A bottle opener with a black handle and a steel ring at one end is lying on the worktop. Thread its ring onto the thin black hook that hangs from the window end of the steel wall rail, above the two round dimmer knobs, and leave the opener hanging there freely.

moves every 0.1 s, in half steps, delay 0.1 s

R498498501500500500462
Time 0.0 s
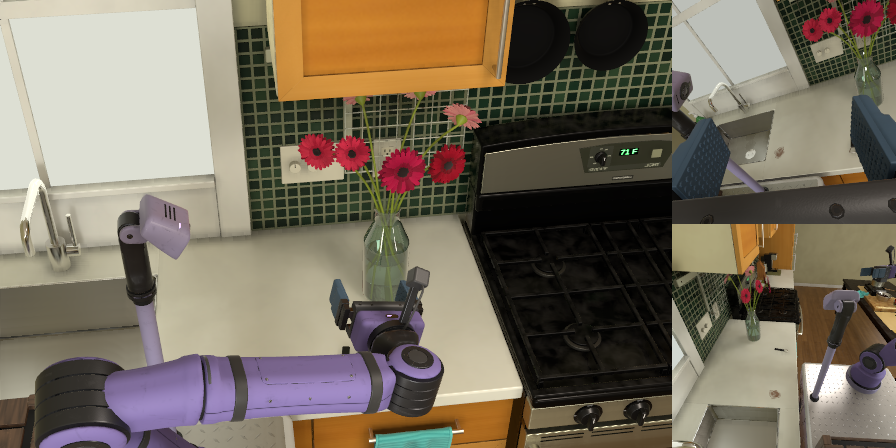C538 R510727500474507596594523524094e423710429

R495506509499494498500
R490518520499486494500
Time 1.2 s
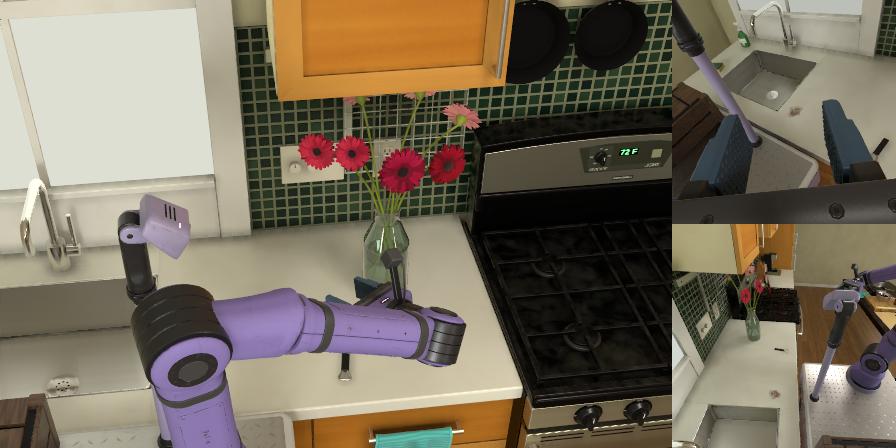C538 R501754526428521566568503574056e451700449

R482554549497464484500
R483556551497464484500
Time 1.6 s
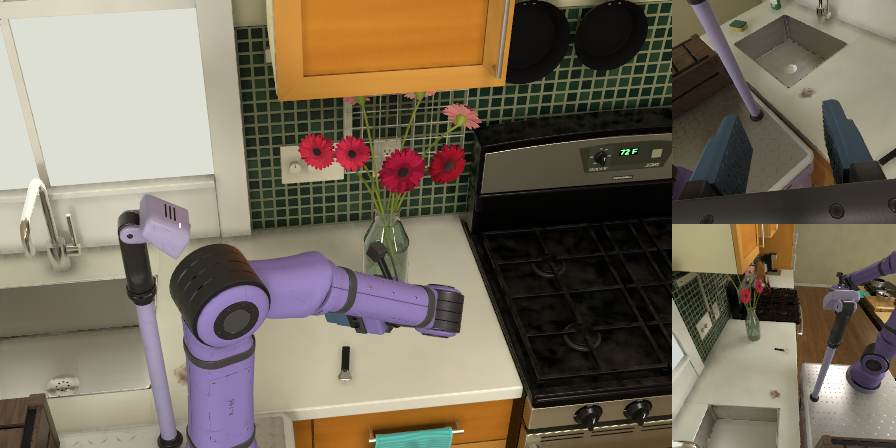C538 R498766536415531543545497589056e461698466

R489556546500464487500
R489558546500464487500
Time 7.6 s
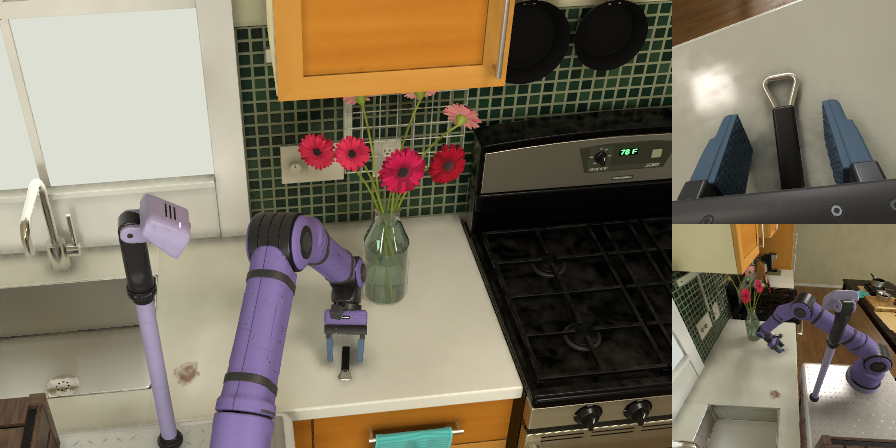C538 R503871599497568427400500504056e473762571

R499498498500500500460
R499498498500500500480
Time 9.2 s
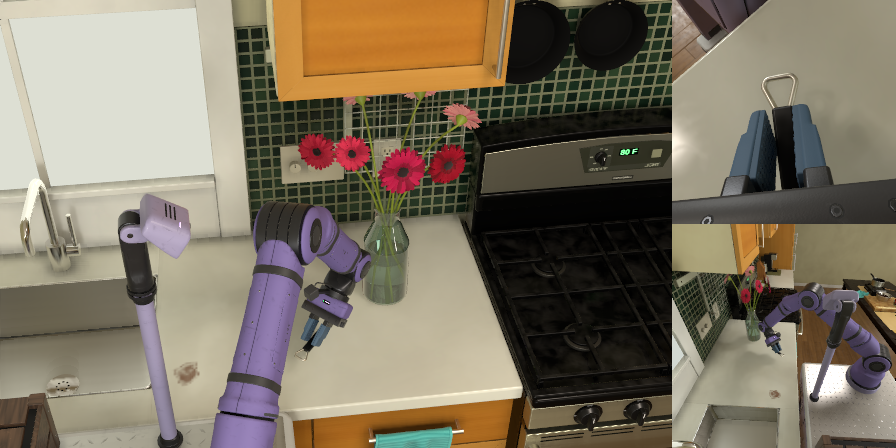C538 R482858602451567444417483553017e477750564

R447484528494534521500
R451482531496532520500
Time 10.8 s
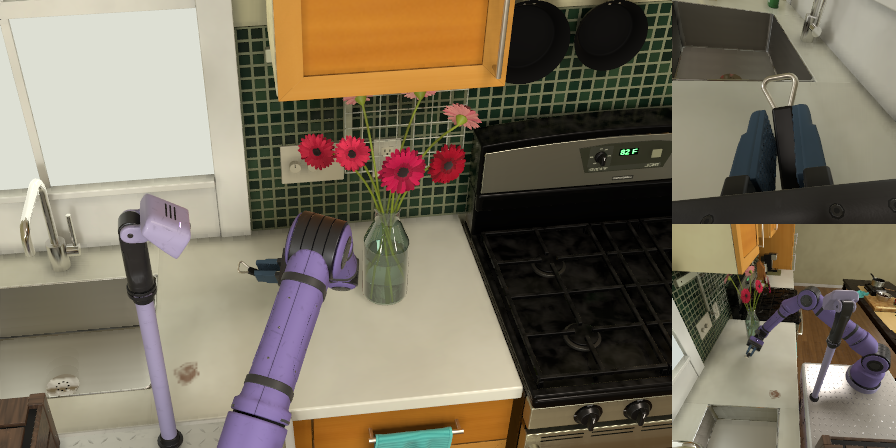C538 R452840644402508518514462592017e490759565

R498466563506530526500
R501464562506530526500
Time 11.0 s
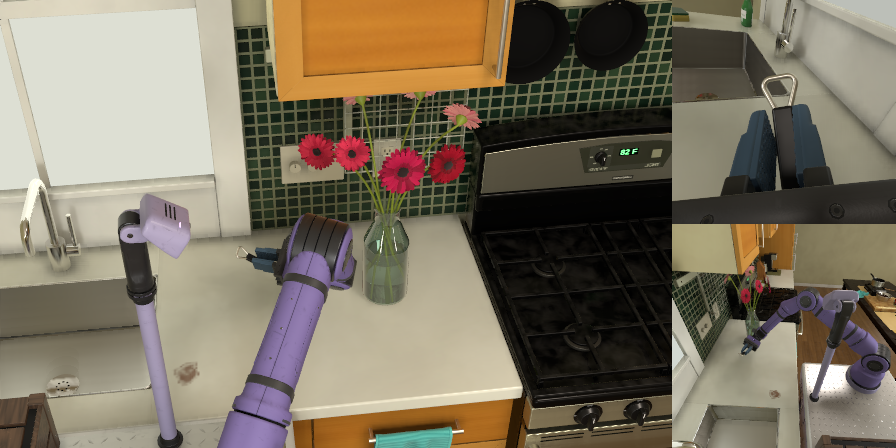C538 R451836651404499528527463589017e492761566

R505460560506528526500
R507458559508528525500
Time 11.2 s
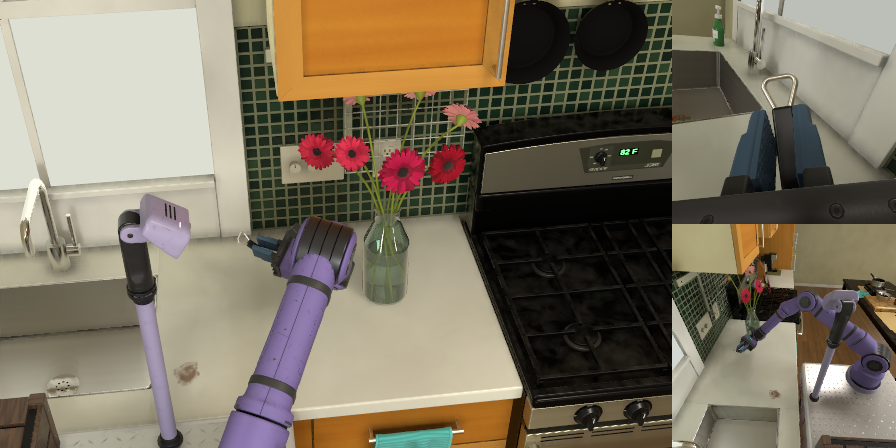C538 R451832658408489539540465585017e493763566

R511454559509530527500
R515452557508530525500e505516506
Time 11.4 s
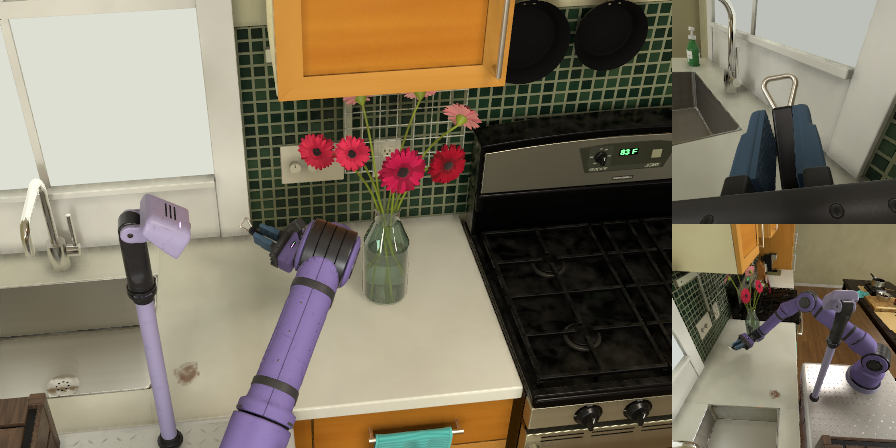C538 R452828665414479547551467579017e495765567

R517450554507528523500e501512506
R517444554509530522500
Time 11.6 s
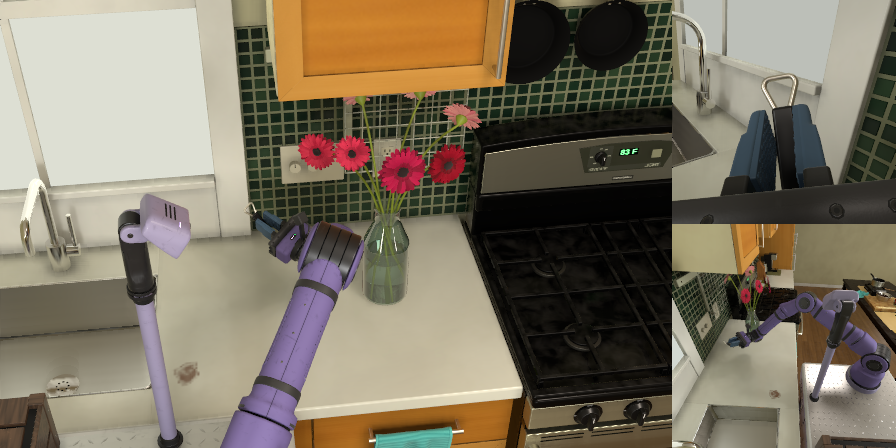C538 R454823672422470555563471572017e496767567

R522440554509532522500
R521436552506532522500
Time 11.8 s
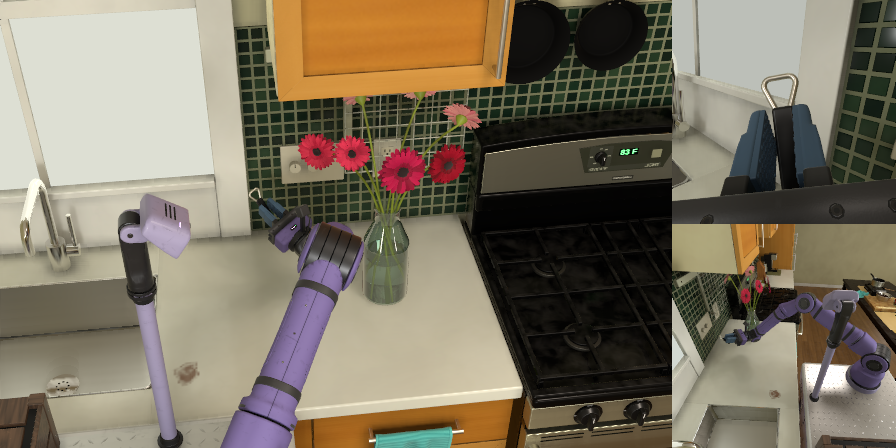C538 R457817678432462562573474564017e496768568

R523430551505532520500
R524422553505534520500
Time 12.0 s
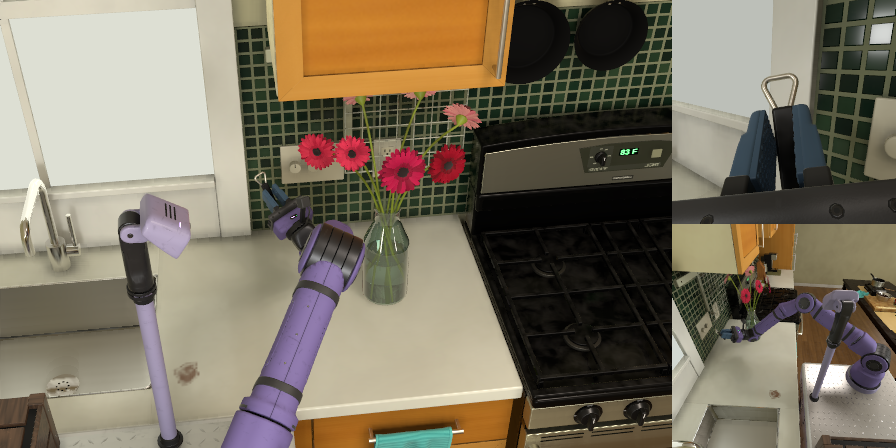C538 R459810684443455569581479554017e496769568

R524418553504534518500e483488502
R519412553502536517500e474482502
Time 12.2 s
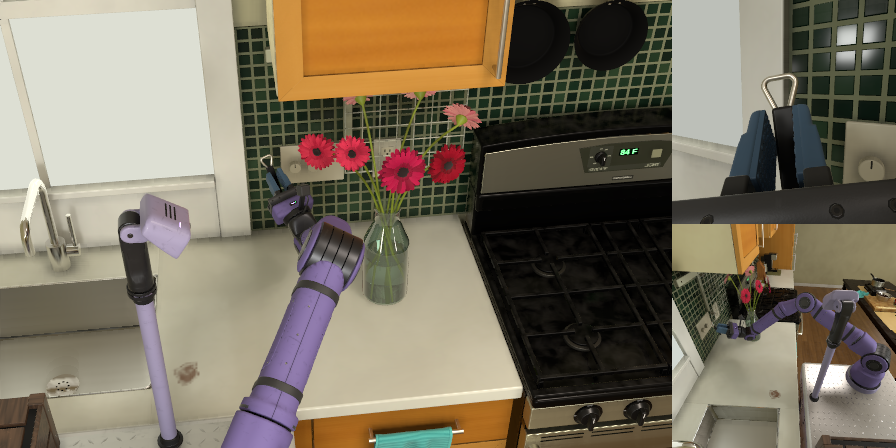C538 R462802690455450574589485543017e496768568

R517410552499534516500
R513420545497530513500
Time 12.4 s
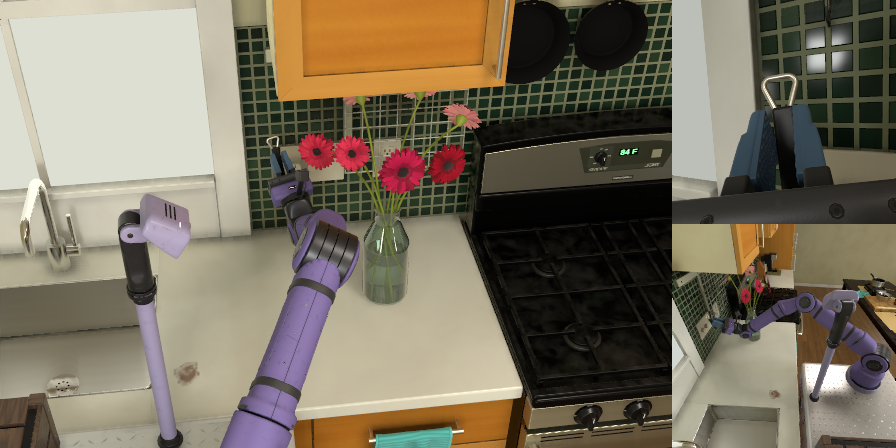C538 R465793696468447579594490531017e493766568

R512434534498524510500
R504450522499516507500
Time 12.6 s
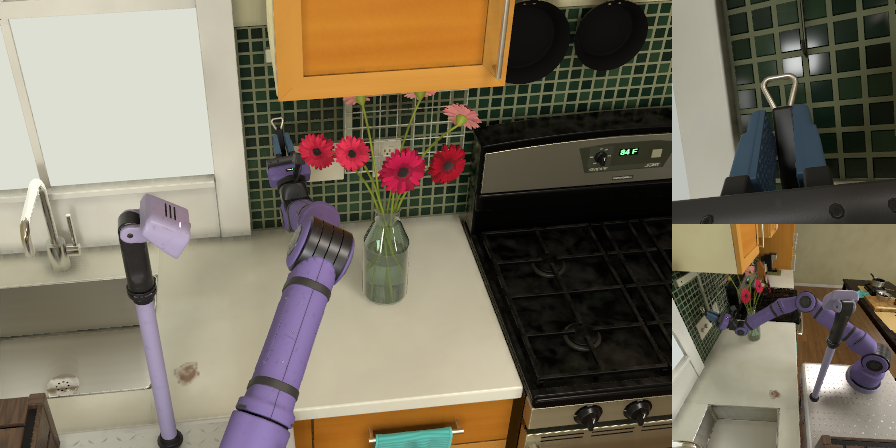C538 R466784701480446582598496521017e491765568

R502470513498510505500
R500484504
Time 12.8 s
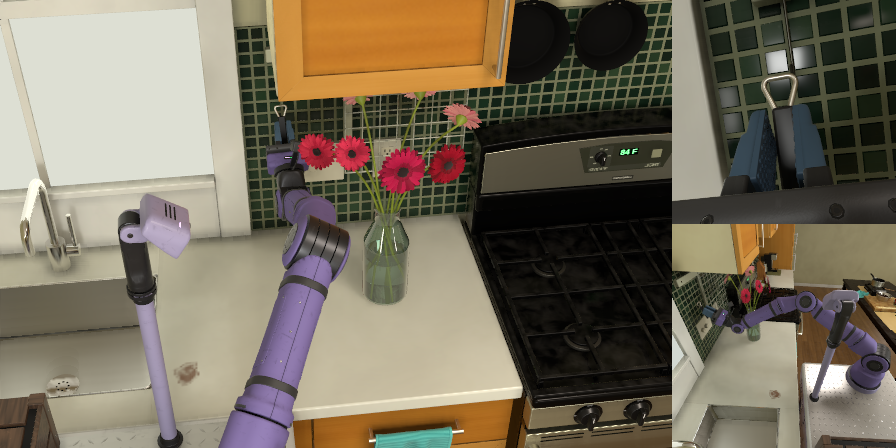C538 R467779704487447583599499515017e489764568

R497492499500502500500
hold
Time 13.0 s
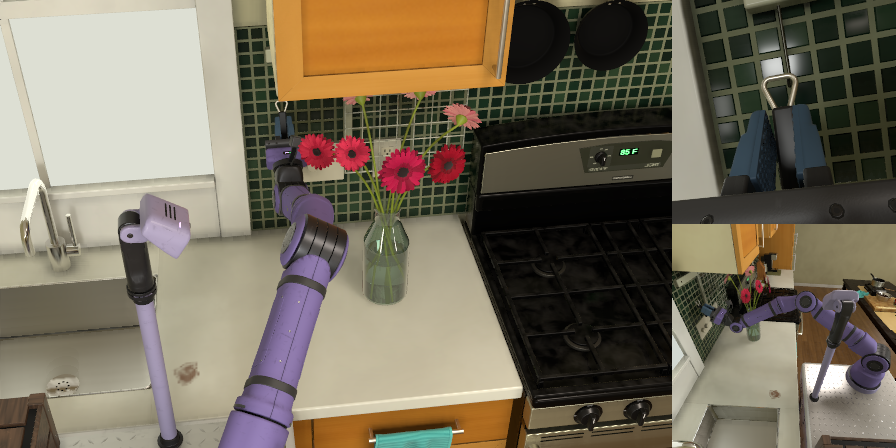C538 R468777705489447584599500513017e489764568

hold
R500490504502500499500
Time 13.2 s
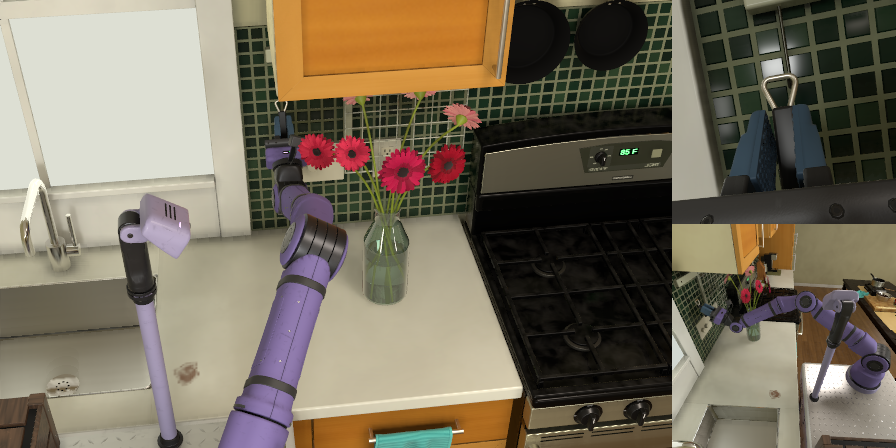C538 R467777705490447584599500512017e488764568

R502484513
R501484515503500501500
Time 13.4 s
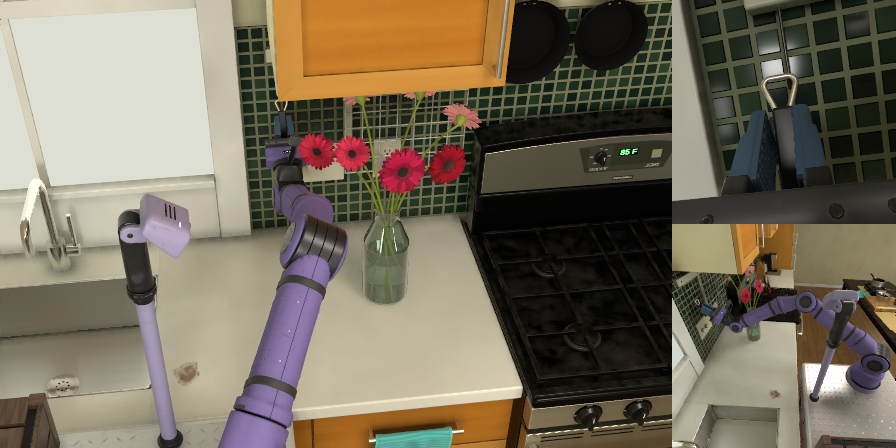C538 R468776706489447584599500512017e488764569

R501488515
R499490516
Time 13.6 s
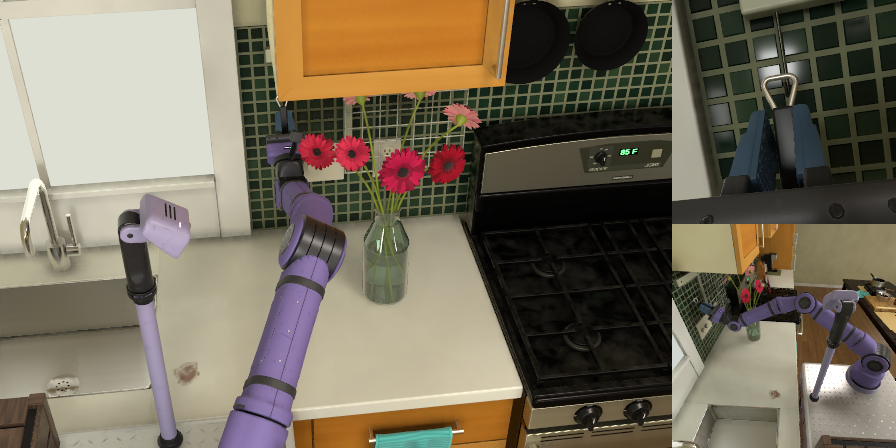C538 R468775708490446583599500512017e488766570

R496490515502500499500
R494496514504500500500
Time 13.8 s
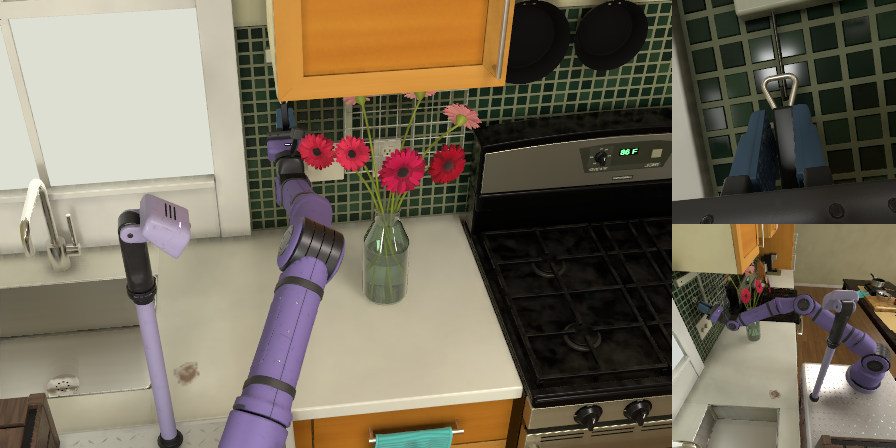C538 R468774710490446583599500512017e487768571

R495502513507500501500
R495504513510500502500
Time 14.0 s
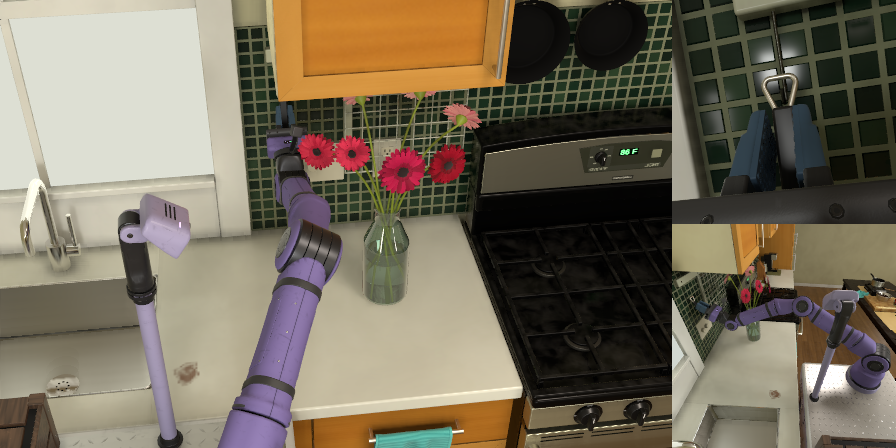C538 R468774712490444583599500512017e485770572

R495508512512500501500
R494510510514500502500e491556522
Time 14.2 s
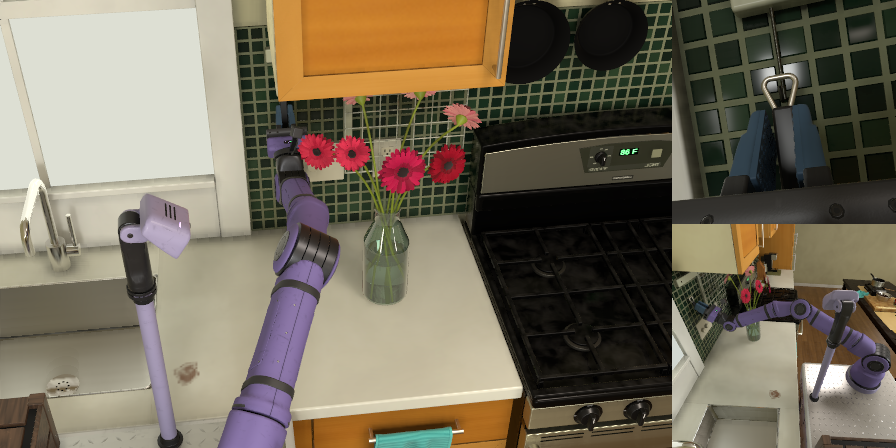C538 R468775714490442581599500512017e484774574

R497510508516500501500e493562521
R499510507513500500500
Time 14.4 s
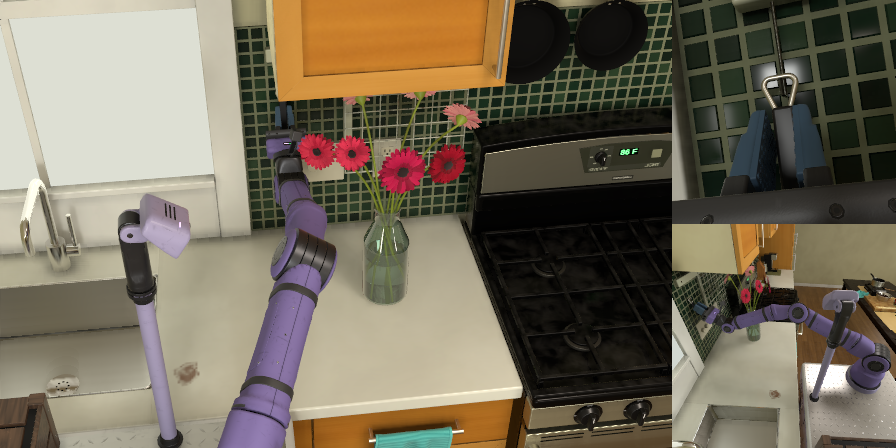C538 R467776715490438577599500512017e483780577

R495506504512500501500
hold
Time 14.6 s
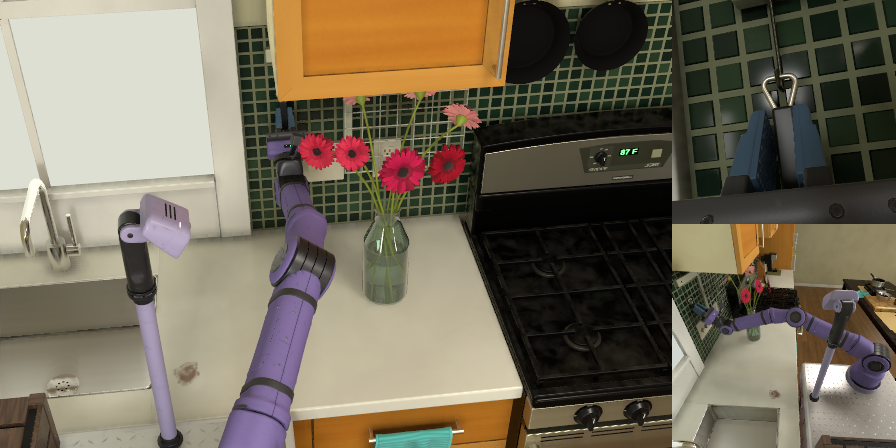C538 R468778717490434574599499512017e482786579

hold
hold
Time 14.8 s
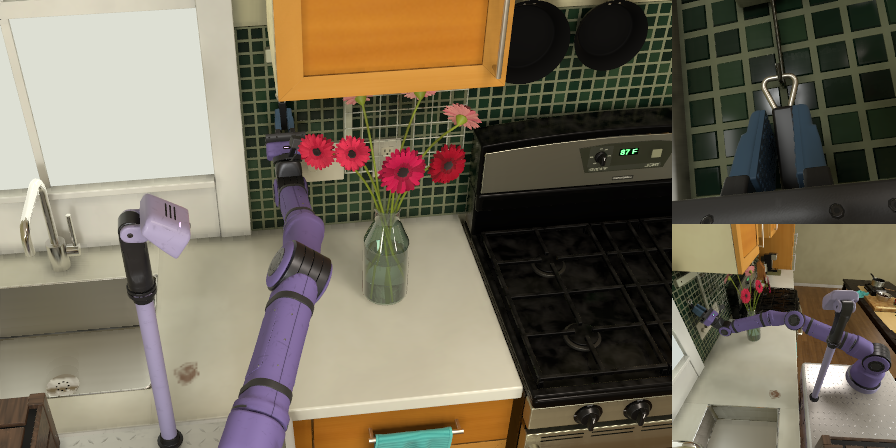C538 R467778717491432572599500512017e480789580

hold
R498498496500500500535
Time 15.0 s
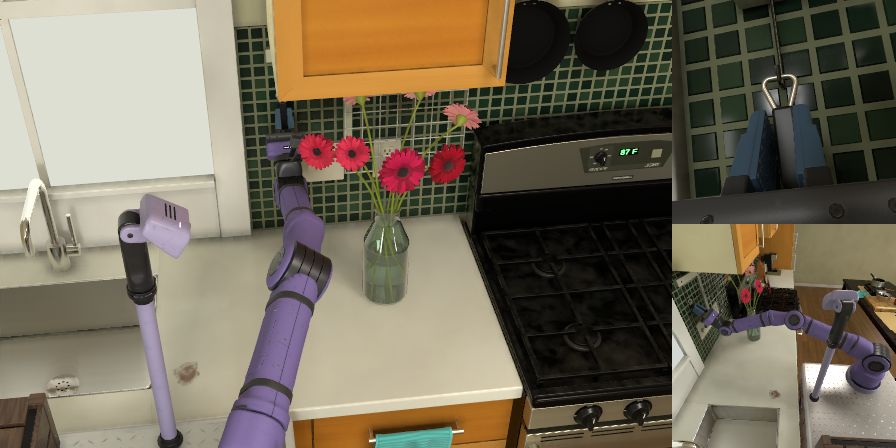C538 R467778717491432572599500512017e481789580

hold
hold
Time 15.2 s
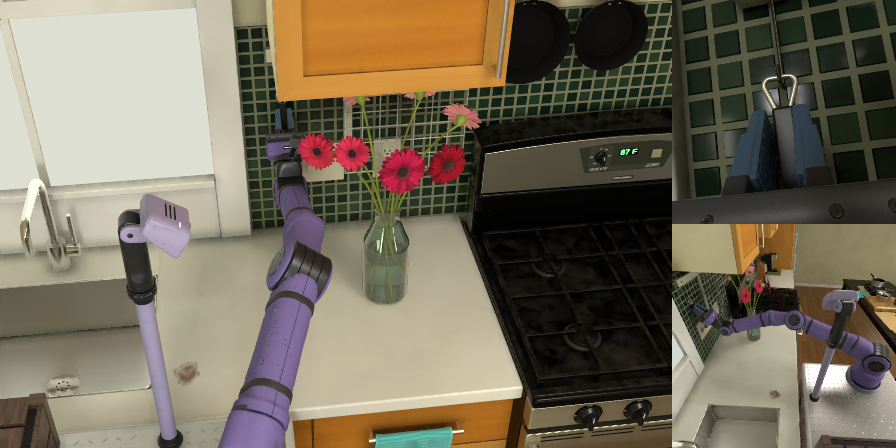C538 R467778717491432572599500512025e481789580

hold
hold
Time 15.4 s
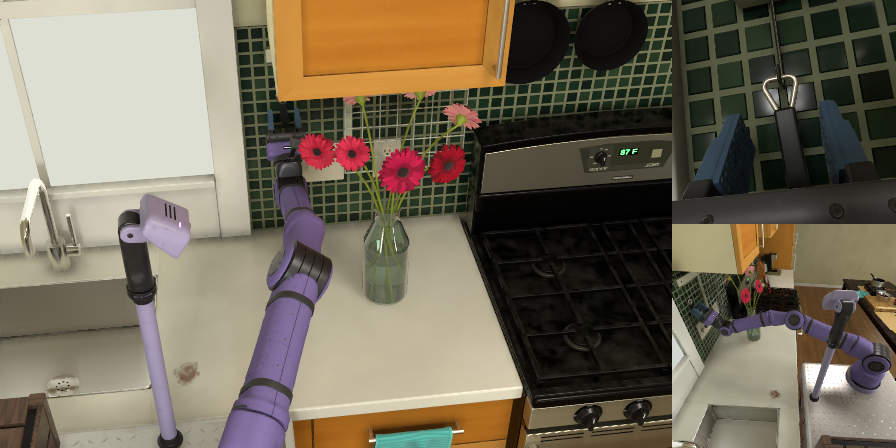C538 R467778717491432572599500512052e481789580

R498500487497500499500
R499504476493500499500
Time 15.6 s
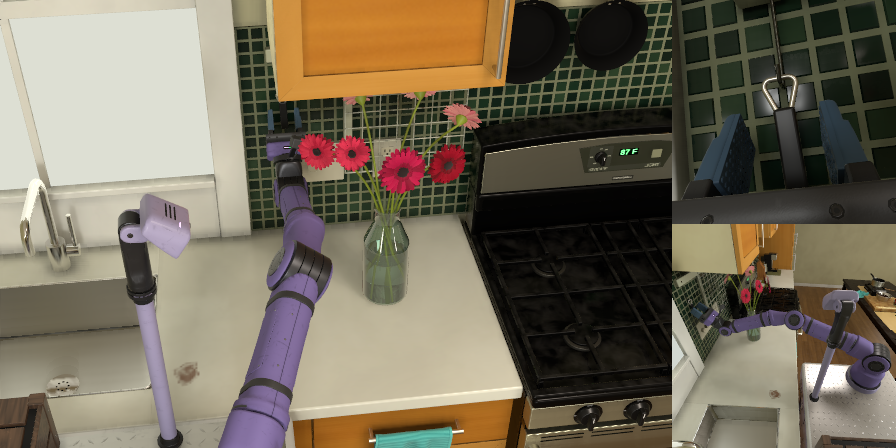C538 R467778717491432572599500512052e481789580

R502508463488500499500
R498516454486500498500
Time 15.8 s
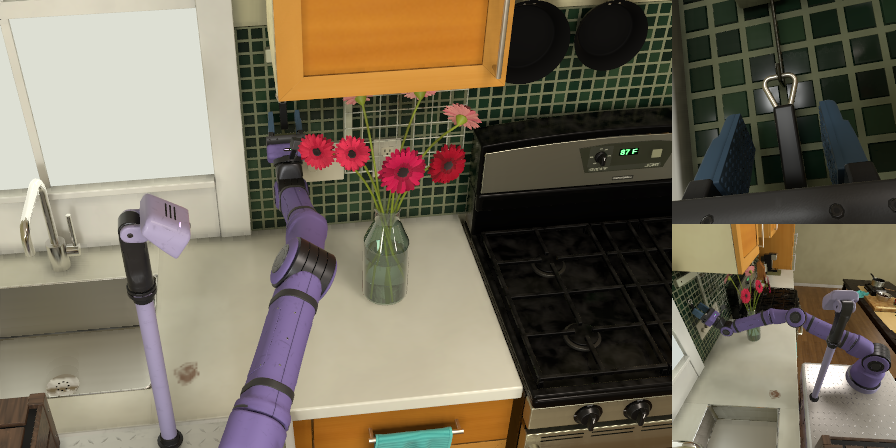C538 R468779715491433574599500512052e484784578

R494522443483500497500
R491526436481500498500
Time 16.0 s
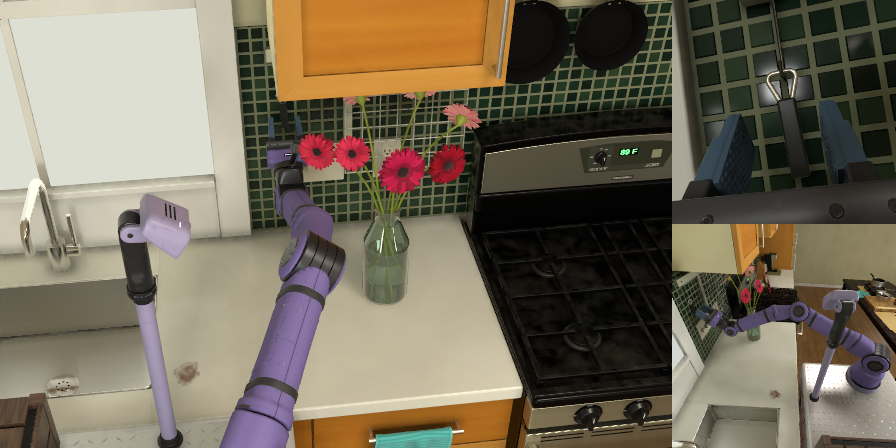C538 R468781710491438578599500512052e488777574

R489526441483500497500
R488524452486500498500
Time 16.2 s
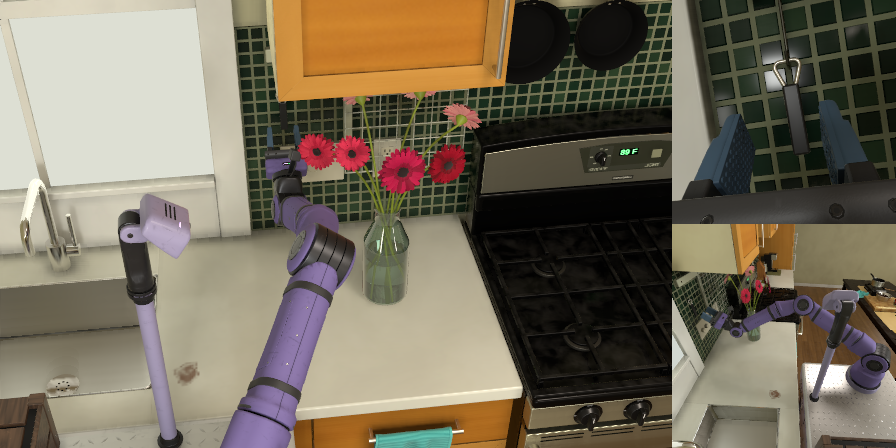C538 R467784703490444582599500512052e493769570

R490518465488500499500
R493510477493500499500
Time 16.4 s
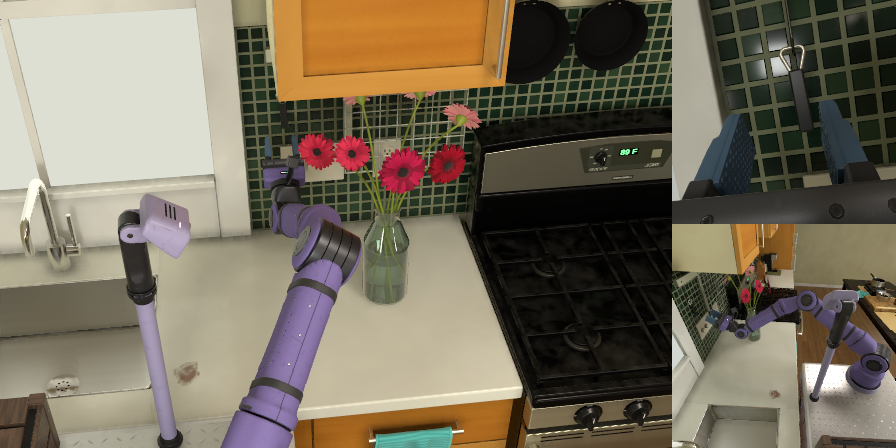C538 R466787698490448585599500512052e495764567

R494502487
hold
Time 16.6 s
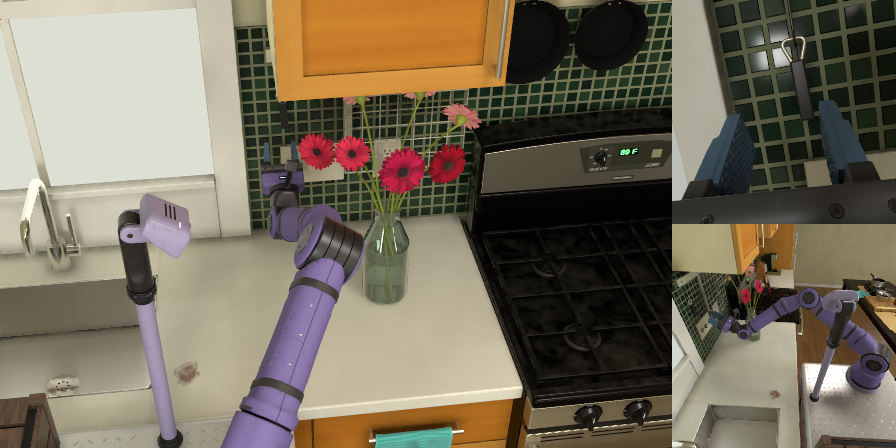C538 R465789695490451587599500512052e496762565

hold
R496498497
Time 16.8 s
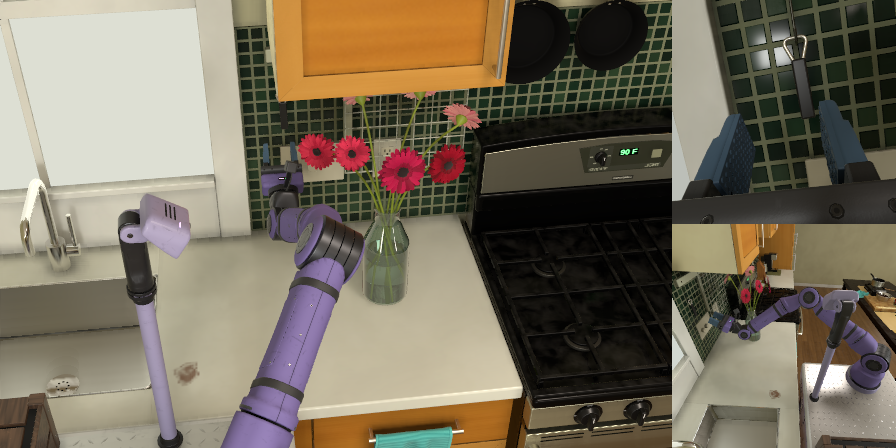C538 R465789695490451587599500512052e496762565

hold
hold
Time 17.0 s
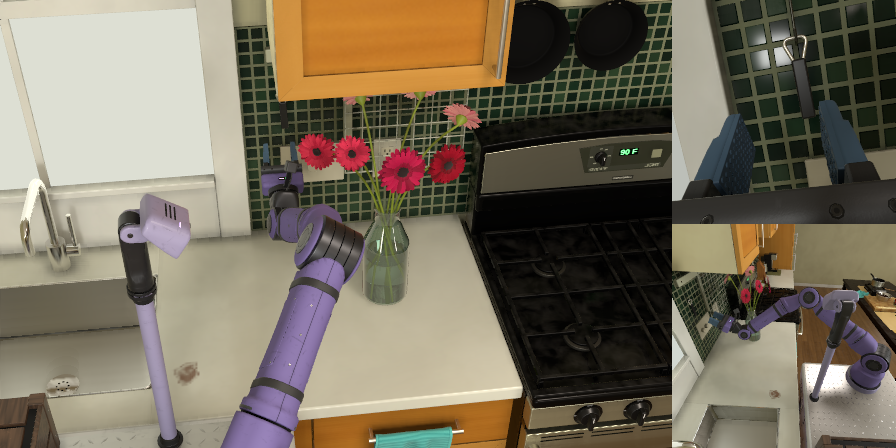C538 R465789695490451587599500512052e496762565

hold
hold
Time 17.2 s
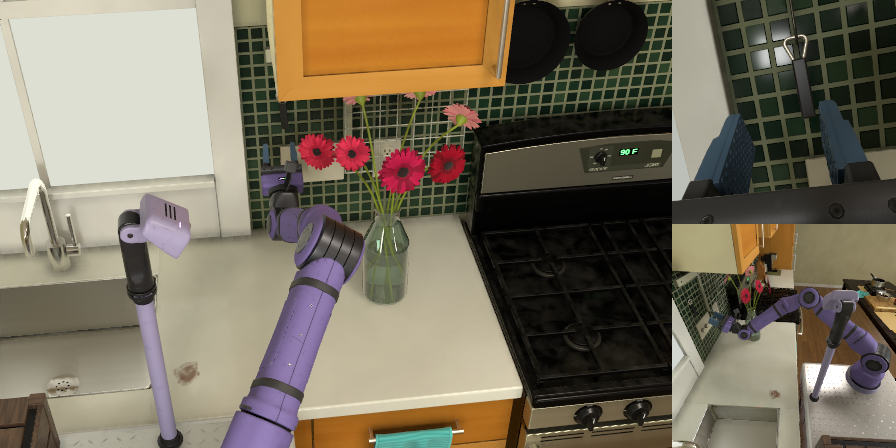C538 R465789695490451587599500512052e496762565

hold
hold
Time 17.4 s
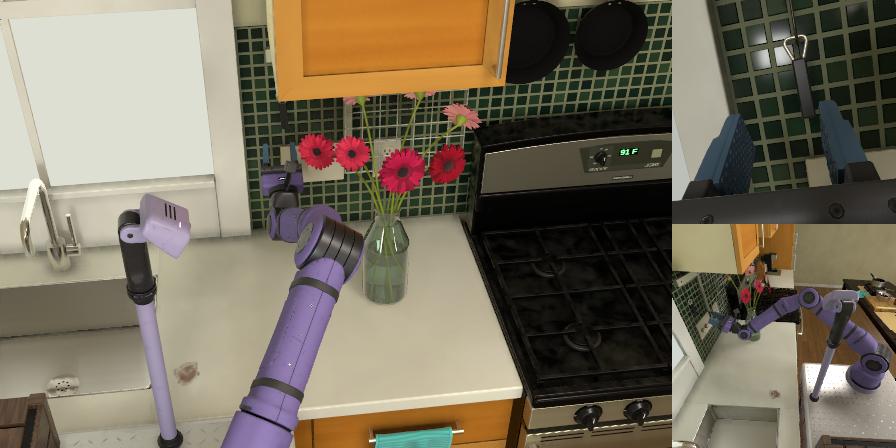C538 R465789695490451587599500512052e496762565

hold
hold
R496496497
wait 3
